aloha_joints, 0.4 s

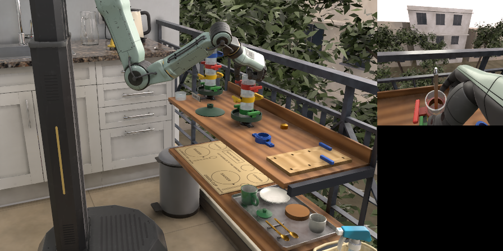R joints 27 13 113 34 -89 9, 614 -88 198, 14 53 -84, 97 -25 0, 42, tips 19 14 149, 19 99 150, 8 52 89, -14 49 79. Torso joints 669. Base. Camera 78 -1511 570, 19 91 -36, 98 -20 1
[0.474, 0.220, 1.964, 0.593, -1.553, 0.160, 0.37, 0.019, 0.014, 0.149, 0.019, 0.099, 0.150, 0.008, 0.052, 0.089, -0.014, 0.049, 0.079, 0.669, 0.000, 0.000, 0.000]

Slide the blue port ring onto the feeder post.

[0.615, 0.303, 1.840, 0.725, -1.629, 0.018, 0.38, 0.019, 0.013, 0.149, 0.019, 0.099, 0.150, 0.008, 0.052, 0.089, -0.014, 0.049, 0.079, 0.669, 0.000, 0.000, 0.000]
